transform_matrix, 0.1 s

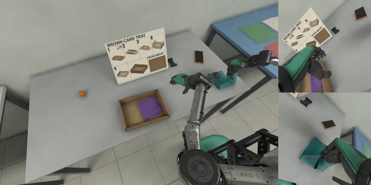R 497 -135 895, -15 1 -99, 99 -7 -15, 0, tips 13 39 126, 23 50 125, 1 50 127, -13 47 122, -27 49 110. L 503 256 966, 0 0 -100, -100 3 0, 60, tips 15 -9 124, 21 -84 125, 4 -84 125, -13 -85 122, -28 -87 109. Base. Camera 203 612 1601, 49 -16 -86, -38 -93 -4
right matrix: 0.075 0.986 -0.150 0.497 0.997 -0.075 0.006 -0.135 -0.005 -0.150 -0.989 0.895; gripper: 0.000; thumb: 0.013 0.039 0.126; index: 0.023 0.050 0.125; middle: 0.001 0.050 0.127; ring: -0.013 0.047 0.122; little: -0.027 0.049 0.110
left matrix: -0.030 -1.000 -0.002 0.503 -1.000 0.030 0.003 0.256 -0.003 0.003 -1.000 0.966; gripper: 0.060; thumb: 0.015 -0.009 0.124; index: 0.021 -0.084 0.125; middle: 0.004 -0.084 0.125; ring: -0.013 -0.085 0.122; little: -0.028 -0.087 0.109
base: 0.000 0.000 0.000

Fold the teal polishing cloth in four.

right matrix: 0.134 0.960 -0.244 0.512 0.991 -0.136 0.010 -0.136 -0.024 -0.243 -0.970 0.892; thumb: 0.018 0.073 0.110; index: 0.019 0.034 0.119; middle: 0.004 0.039 0.121; ring: -0.013 0.048 0.122; little: -0.027 0.050 0.110
left matrix: -0.030 -1.000 -0.003 0.504 -1.000 0.030 0.003 0.256 -0.003 0.003 -1.000 0.966; index: 0.021 -0.085 0.125
